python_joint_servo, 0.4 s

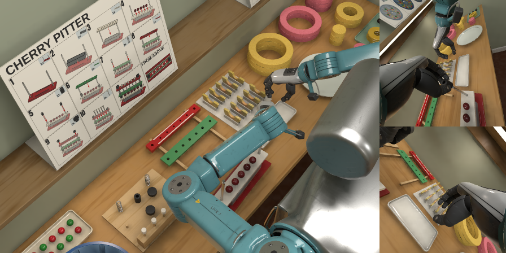R joints 26 85 -52 123 38 -35 47, 397 -353 142, 7 1 -100, 97 23 7, 29, tips 15 25 124, 24 69 126, 6 69 126. L joints 68 -4 -87 101 34 -72 53, 337 -187 198, 5 -6 -100, -62 78 -8, 11, tips 16 -33 124, 24 -61 125, 6 -59 125. Torso joints 440. Base. Camera -44 588 1383, 38 -44 -82, -76 -65 0
right.servo_j([0.447, 1.477, -0.913, 2.139, 0.661, -0.609, 0.819])
right.gripper.move(0.029)
right.move_thumb(0.015, 0.025, 0.124)
right.move_index(0.024, 0.069, 0.126)
right.move_middle(0.006, 0.069, 0.126)
left.servo_j([1.182, -0.067, -1.526, 1.760, 0.589, -1.262, 0.933])
left.gripper.move(0.011)
left.move_thumb(0.016, -0.033, 0.124)
left.move_index(0.024, -0.061, 0.125)
left.move_middle(0.006, -0.059, 0.125)
torso.move(0.440)
base.move(0.000, 0.000, 0.000)

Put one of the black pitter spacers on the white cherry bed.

right.gripper.move(0.030)
right.move_thumb(0.015, 0.024, 0.124)
left.servo_j([1.124, -0.051, -1.559, 1.719, 0.545, -1.191, 0.928])
left.gripper.move(0.000)
left.move_thumb(0.017, -0.045, 0.120)
left.move_index(0.023, -0.053, 0.123)
left.move_middle(0.006, -0.053, 0.122)
